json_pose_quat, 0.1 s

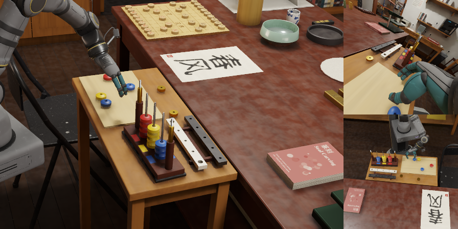R 475 -44 82, 30 -11 -95, -33 -94 0, 44, tips 12 11 104, 20 68 105, 5 68 105. Base. Camera -472 -1236 944, 60 60 -53, 74 -67 6
{"arm": {"position": [0.475, -0.044, 0.082], "rotation": [0.029, 0.973, -0.164, 0.160], "gripper": 0.044, "thumb": [0.012, 0.011, 0.104], "index": [0.020, 0.068, 0.105], "middle": [0.005, 0.068, 0.105]}, "base": [0.000, 0.000, 0.000]}

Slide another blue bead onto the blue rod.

{"arm": {"position": [0.521, 0.002, 0.076], "rotation": [0.032, 0.968, -0.189, 0.160]}}
